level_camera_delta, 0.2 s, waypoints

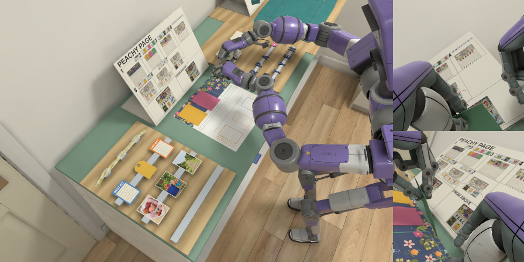R 124 885 975, -35 89 -28, -90 -41 -16, 10, tips 15 29 125, 15 63 126, 6 44 75, -10 40 66. L 90 849 877, -58 71 39, 59 70 -40, 0, tips 15 -40 124, 24 -51 126, 6 -54 124, -10 -41 60. Base. Camera 947, 0 82 57, 100 0 0

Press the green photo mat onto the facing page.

R500499500500500500501t500500500i500501500m500500500r500500500 L507506521500500500500t500495499i499503499m500502499r500500500 B500500500
